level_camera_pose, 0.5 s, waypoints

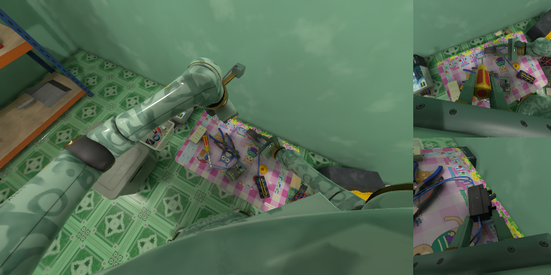R 282 702 296, -38 58 72, 70 -33 63, 38. L 78 396 269, 42 87 26, 45 5 -89, 25. Camera 1013, 0 92 40, 100 0 0
R570676324462558572570467563038 L519599317542587526545505411025

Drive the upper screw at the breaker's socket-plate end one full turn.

R569670322481547586563439548029 L519599317542587526545505411015
